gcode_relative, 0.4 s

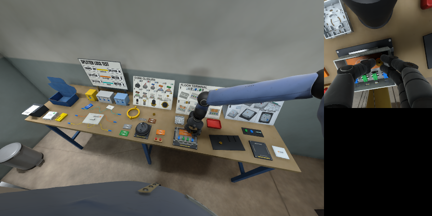R 637 -63 63, 0 2 -100, -15 -99 -1, 10, tips 0 -17 177, 15 16 177, -15 16 178. Base. Camera 133 21 850, 64 22 -74, 32 -95 0

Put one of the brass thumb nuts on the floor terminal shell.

G91 G1 X2.2 Y-1.0 Z0.3 A-0.3 B0.2 C-43.4 S0.0
M100 (thumb) 0.0 1.6 -0.2
